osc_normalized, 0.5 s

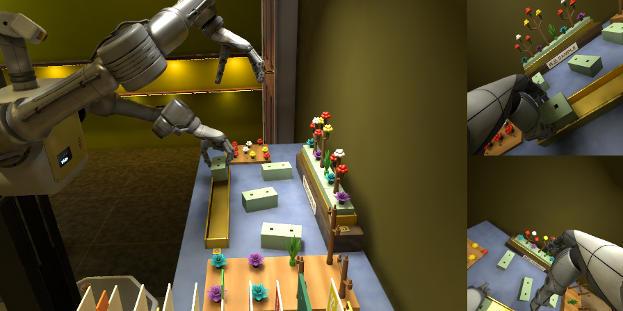R 648 67 380, 0 0 -100, 100 0 0, 104, tips 9 -10 133, 25 112 135, 7 113 135, -11 113 131. L 565 150 67, 12 -2 -99, -99 -1 -12, 46, tips 13 -19 134, 26 -81 135, 7 -81 135, -11 -47 60. Base. Camera 640 -918 586, -2 91 -42, 100 0 -5

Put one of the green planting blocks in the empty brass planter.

[0.000, 0.000, 0.000, 0.000, 0.000, 0.000, -1.00, 0.000, 0.000, 0.000, 0.000, 0.000, 0.000, 0.000, 0.000, 0.000, 0.000, 0.000, 0.000, 0.038, 0.010, -0.119, -0.004, 0.157, 0.001, 0.40, 0.000, 0.000, 0.000, 0.000, 0.000, 0.000, 0.000, 0.000, 0.000, 0.000, 0.000, 0.000, 0.000, 0.000, 0.000]
